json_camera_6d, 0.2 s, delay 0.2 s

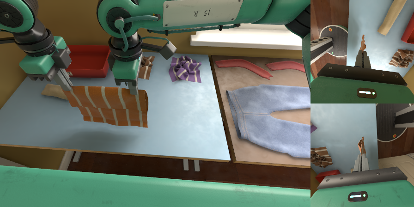R -60 -41 430, 0 58 81, -8 81 -58, 2. L -256 -53 436, -1 59 81, 8 -81 59, 2. Base. Head 4 54. Camera 573, 0 -58 -81
{"right": {"position": [-0.060, -0.041, 0.430], "rotation": [0.997, 0.059, -0.047, -0.075, 0.812, -0.579], "gripper": 0.002}, "left": {"position": [-0.256, -0.053, 0.436], "rotation": [-0.997, -0.065, 0.039, 0.075, -0.806, 0.587], "gripper": 0.002}, "base": [0.000, 0.000, 0.000], "head": [0.071, 0.942]}

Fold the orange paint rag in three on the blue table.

{"right": {"position": [-0.061, -0.041, 0.430], "rotation": [0.997, 0.059, -0.047, -0.075, 0.812, -0.579], "gripper": 0.003}, "left": {"position": [-0.256, -0.053, 0.436], "rotation": [-0.997, -0.066, 0.038, 0.076, -0.807, 0.585], "gripper": 0.003}, "base": [0.000, 0.000, 0.000], "head": [0.072, 0.942]}
